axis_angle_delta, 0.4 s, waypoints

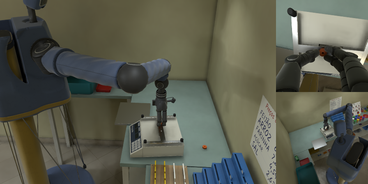R 605 -479 129, 0 0 -100, -37 -93 0, 13, tips 0 -19 176, 15 17 177, -15 16 177. Base. Camera -78 -1553 1048, 39 78 -49, 89 -45 -1

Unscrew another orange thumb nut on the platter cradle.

position: -0.1 -0.1 0.0; rotation: 0.00 -0.01 1.00 41.4; gripper: 0.0; thumb: 0.0 0.9 -0.4; index: 0.0 -0.7 -0.2; middle: 0.0 -0.6 -0.2
base: 0.0 0.0 0.0
